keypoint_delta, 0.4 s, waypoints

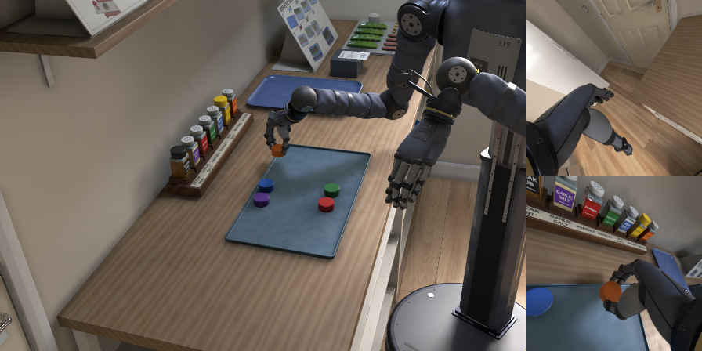R -14 947 1612, 0 100 -1, -63 0 78, 36, tips 15 23 124, 23 74 125, 5 74 125, -10 41 57, -22 41 52. L 241 677 980, 0 100 0, 72 0 70, 96, tips 15 12 123, 21 -106 124, 4 -106 125, -13 -107 122, -28 -104 102. Base. Camera 1882, -4 54 84, 100 7 0

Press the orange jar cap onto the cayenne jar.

R466459561493500511510500489t504543481i498475493m500477491r500501499l501500500 L500500500 B500500500
